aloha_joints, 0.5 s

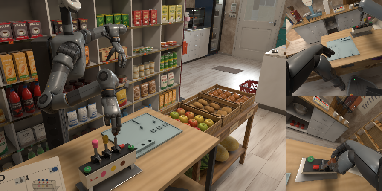R joints -24 42 38 120 17 -101 63, 286 -656 1098, -2 -1 -100, 9 -100 1, 16, tips 17 31 123, 25 63 125, 6 63 125, -14 43 56. L joints 79 64 -59 127 -81 64 -136, 320 -35 1219, -37 -12 -92, -69 69 19, 96, tips 17 13 122, 29 -106 123, 6 -107 125, -18 -107 121. Torso joints 781. Base. Camera 262 -1512 1616, 16 90 -40, 99 -17 0
[1.383, 1.122, -1.025, 2.220, -1.415, 1.125, -2.367, 1.00, 0.017, 0.013, 0.122, 0.029, -0.106, 0.123, 0.006, -0.107, 0.125, -0.018, -0.107, 0.121, -0.423, 0.735, 0.664, 2.094, 0.300, -1.763, 1.095, 0.17, 0.017, 0.031, 0.123, 0.025, 0.063, 0.125, 0.006, 0.063, 0.125, -0.014, 0.043, 0.056, 0.781, 0.000, 0.000, 0.000]

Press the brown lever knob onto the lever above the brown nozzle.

[1.382, 1.123, -1.024, 2.220, -1.415, 1.124, -2.368, 1.00, 0.017, 0.013, 0.122, 0.029, -0.106, 0.123, 0.006, -0.107, 0.125, -0.018, -0.107, 0.121, -0.428, 0.721, 0.651, 2.089, 0.287, -1.743, 1.099, 0.01, 0.020, 0.061, 0.110, 0.024, 0.046, 0.119, 0.006, 0.045, 0.117, -0.014, 0.043, 0.056, 0.781, 0.000, 0.000, 0.000]
